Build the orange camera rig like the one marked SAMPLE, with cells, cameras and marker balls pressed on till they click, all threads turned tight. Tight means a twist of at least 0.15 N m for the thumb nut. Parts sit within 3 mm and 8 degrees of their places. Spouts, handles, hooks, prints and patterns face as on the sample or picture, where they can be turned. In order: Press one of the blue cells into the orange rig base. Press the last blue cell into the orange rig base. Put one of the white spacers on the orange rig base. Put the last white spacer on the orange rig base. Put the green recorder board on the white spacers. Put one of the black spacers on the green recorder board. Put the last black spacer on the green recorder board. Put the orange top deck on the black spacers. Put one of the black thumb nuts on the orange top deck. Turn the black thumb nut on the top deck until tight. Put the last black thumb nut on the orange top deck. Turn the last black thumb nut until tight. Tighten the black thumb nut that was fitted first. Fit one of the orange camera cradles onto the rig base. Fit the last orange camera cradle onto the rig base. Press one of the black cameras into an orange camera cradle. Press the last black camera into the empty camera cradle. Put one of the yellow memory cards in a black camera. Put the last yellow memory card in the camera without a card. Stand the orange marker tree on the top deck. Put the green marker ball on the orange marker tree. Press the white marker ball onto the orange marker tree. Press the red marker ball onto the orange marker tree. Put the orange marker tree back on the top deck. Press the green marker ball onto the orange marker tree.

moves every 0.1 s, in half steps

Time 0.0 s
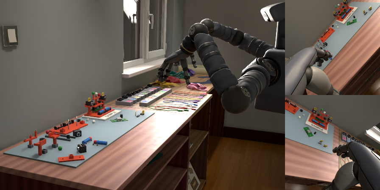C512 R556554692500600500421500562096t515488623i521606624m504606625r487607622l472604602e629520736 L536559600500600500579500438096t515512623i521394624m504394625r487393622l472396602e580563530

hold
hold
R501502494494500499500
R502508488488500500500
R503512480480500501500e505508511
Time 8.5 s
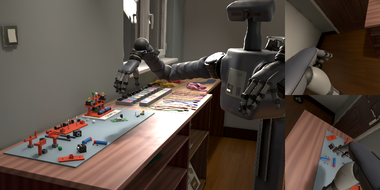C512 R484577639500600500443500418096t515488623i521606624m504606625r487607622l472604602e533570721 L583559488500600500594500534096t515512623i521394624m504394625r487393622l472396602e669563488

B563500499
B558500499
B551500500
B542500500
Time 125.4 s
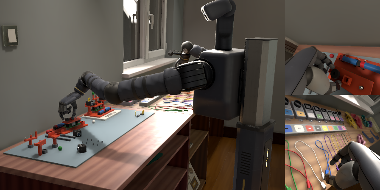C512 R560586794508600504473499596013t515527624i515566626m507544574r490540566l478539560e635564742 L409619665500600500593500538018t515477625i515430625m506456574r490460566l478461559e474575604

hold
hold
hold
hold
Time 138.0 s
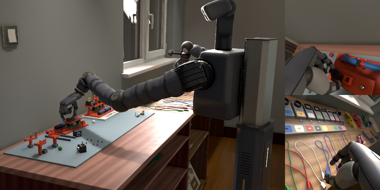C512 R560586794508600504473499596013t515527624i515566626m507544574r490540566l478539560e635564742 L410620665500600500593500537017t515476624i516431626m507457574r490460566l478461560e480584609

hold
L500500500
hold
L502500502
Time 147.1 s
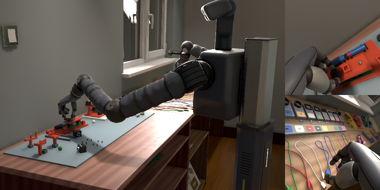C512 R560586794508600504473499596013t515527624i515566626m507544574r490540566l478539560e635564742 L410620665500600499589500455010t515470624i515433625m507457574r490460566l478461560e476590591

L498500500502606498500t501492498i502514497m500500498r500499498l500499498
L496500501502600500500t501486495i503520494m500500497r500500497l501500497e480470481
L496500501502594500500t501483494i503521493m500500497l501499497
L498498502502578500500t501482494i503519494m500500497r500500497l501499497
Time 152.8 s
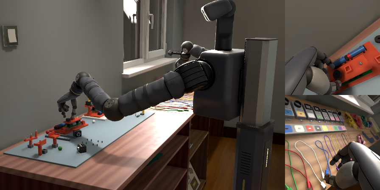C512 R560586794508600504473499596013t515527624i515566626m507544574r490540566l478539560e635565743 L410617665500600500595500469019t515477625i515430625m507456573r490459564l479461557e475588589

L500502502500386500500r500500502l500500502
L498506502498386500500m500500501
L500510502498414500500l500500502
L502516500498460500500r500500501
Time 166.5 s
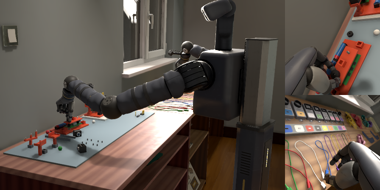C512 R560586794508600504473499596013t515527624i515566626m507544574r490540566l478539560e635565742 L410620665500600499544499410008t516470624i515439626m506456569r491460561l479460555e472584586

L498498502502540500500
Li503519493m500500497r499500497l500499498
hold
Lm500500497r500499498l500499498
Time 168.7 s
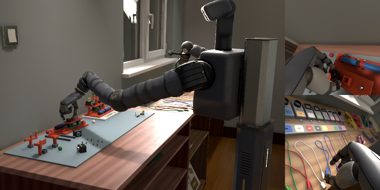C512 R560586794508600504473499596013t515527624i515566626m507544574r490540566l478539560e635564743 L410620665500600500593500537018t515476625i515430625m507456574r490460565l478461559e479584608

hold
L500502500l501500500
hold
Lt500494500i499504500
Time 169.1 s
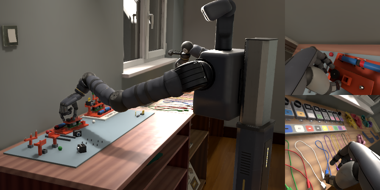C512 R560586794508600504473499596013t515527624i515566626m507544574r490540566l478539560e635564743 L410620665500600500593500537018t515476625i515430625m507456574r490460566l479461559e479584608

hold
Li500504500
Lt500495500i500505500
Lt500496500
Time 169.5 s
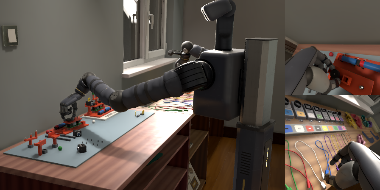C512 R560586794508600504473499596013t515527624i515566626m507544574r490540566l478539560e635564742 L410620665500600500593500537011t515471625i515433625m507456574r490460566l479461559e479584608

Lt500498500i500502500
Lt501494498i501506498r500499499
Lt501488496i502513496m500500497r500500497l500500498
Lt502481494i503518494
Lt502482494m500500497r500500497l500500497
Lt502482494i503518494m500500497r500500497
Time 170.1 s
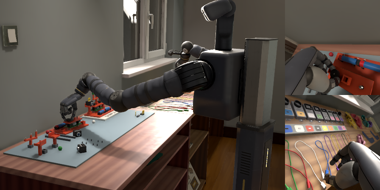C512 R560586794508600504473499596013t515527624i515566626m507544574r490540566l478539560e635564743 L410620665500600500593500537007t515468624i515436625m507456571r491460563l479460557e479584608

Lm500500497l501500498
L500498500500512500500m500500497r500500497l501499498
L502500500500554500500
L502500500500594500500m500500497r500500497l500500498e480530407
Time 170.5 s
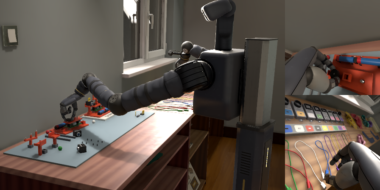C512 R560586794508600504473499596013t515527624i515566626m507544574r490540566l478539560e635564743 L410621665500600499599500512007t515468624i515436625m507456568r491460560l479460554e478586603

L501500496500612498500m500500497l500500498
L501500496500614498500m500500497r499499497l500500498
L498500498502610500500
L498500500502604500500m500499498l500499498e483480459
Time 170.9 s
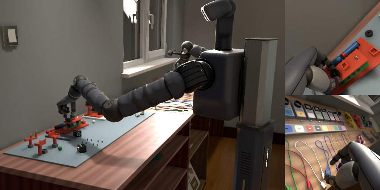C512 R560586794508600504473499596013t515527624i515566626m507544574r490540566l478539560e635564743 L410621665500600499577500436007t516468624i515436625m507456564r490459557l479460552e474589586

L498500500502598498500
L496500501500594498500
L496498503502572500500r500498499
L498498504502536500500
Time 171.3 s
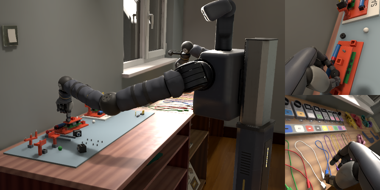C512 R560586794508600504473499596013t515527624i515566626m507544574r490540566l478539560e635565743 L409621665499600500529500404007t517468624i515436625m507455563r490458556l478459551e472582587

hold
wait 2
Lt499491498i501509498
L502498502t501500500i500500501
L502494502t500501500i500498500
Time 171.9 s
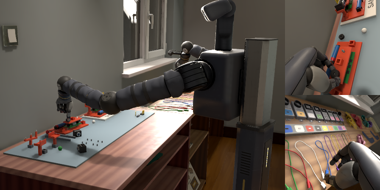C512 R560586794508600504473499596013t515527624i515566626m507544574r490540566l478539560e635565743 L410620665500600500528500404008t516469625i515436625m507455563r490458556l478459551e472581589

L502490502500494500500t500502500i500497500
L502486500500462500500t500503499i500496499e509524489
L502484496500428500500t500505500m500501503r500501502l500501501e514540482
L502488496500406500500t499505500m500501506r500503503l500502505
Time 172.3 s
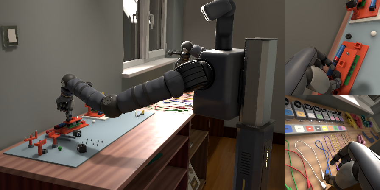C512 R560586794508600504473499596013t515527624i515566626m507544574r490540566l478539560e635564742 L410618665500600500552500414015t516473624i515432625m507455564r490458556l478459551e473586587

L500496498500398500500t499503500r500502506
L502500502500394500500i500499501m499500506r500501504
L502502502500390500500m499500502r500500503
L500500502498386500500m500500502r500500502l501500502
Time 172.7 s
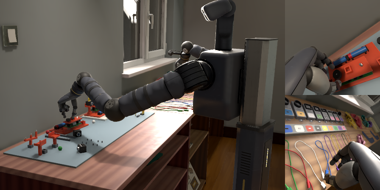C512 R560586794508600504473499596013t515527624i515566626m507544574r490540566l478539560e635564742 L410617665500600500597500474018t516476624i515430626m506456570r490460562l478461556e476589592

L498504502498386500500m500500502r500500502
L498508502498406500500r500500502
L500516500498450500500m500500502r500500502l500500502
L500516498m500500502r500500502
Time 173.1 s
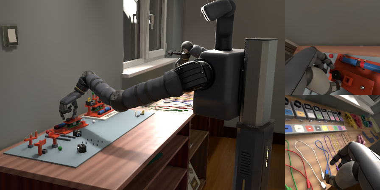C512 R560586794508600504473499596013t515527624i515566626m507544574r490540566l478539560e635564743 L410619666500600500593500537018t516476624i515430626m506457572r490460564l479461558e480584609

Lm500500502r500500502l500500502
hold
hold
hold
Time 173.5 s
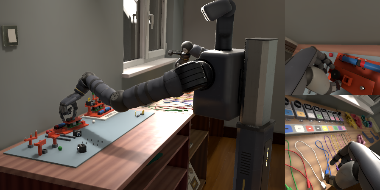C512 R560586794508600504473499596013t515527624i515566626m507544574r490540566l478539560e635564743 L410620665500600500593500537018t516476624i515430626m506457574r490460566l479461560e480584609

L502500500t499495500i500507499
L502500500
L500502502500498500500i500506500
L500500502500506500500t500496500i499500500
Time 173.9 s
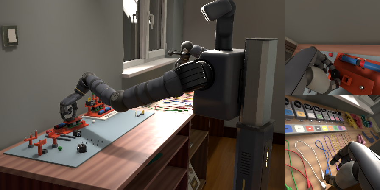C512 R560586794508600504473499596013t515527624i515566626m507544574r490540566l478539560e635564743 L410620665500600500593500537011t515472624i515435625m506457574r490460566l479461560e480584609

L502500500500546500500t500496500i500499500
L502502498500590500500t500496500e482538409
L501502496500610500500t500496500
L501500496500614500500t500497499i501507499
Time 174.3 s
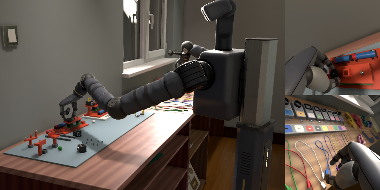C512 R560586794508600504473499596013t515527624i515566626m507544574r490540566l478539560e635564743 L410621665500600499599500485009t516469625i515433626m506457574r490460566l479461560e477590595

L498500498502610500500t500490497i502514497m500500497r500499498l500500498
L498500498502606500500t500484494i503520494r500500497l501500497
L498500498502600498500t500483494i503520493m500500497e481470477
L496500499502596498500t500482494i503520493m500500497r500500497l501499497
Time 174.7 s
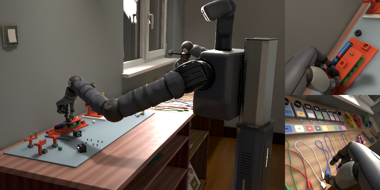C512 R560586794508600504473499596013t515527624i515566626m507544574r490540566l478539560e635565742 L410621665500600499560499420007t516468624i515435625m507456571r490460563l479461557e474587586

L496498501502578500500m500500497r500500497
L498498502502544500500i503519494m500500497l500500498
L500498502m500500497r500500497l500500498
hold
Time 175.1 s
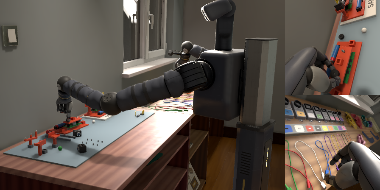C512 R560586794508600504473499596013t515527624i515566626m507544574r490540566l478539560e635565743 L409621665499600500527500404007t517468624i515436625m507456568r490460561l479460555e472582589

Lm500500497r500499497l500499498
hold
Lt498481494m500500497l500499498
Lm500499498r499499498
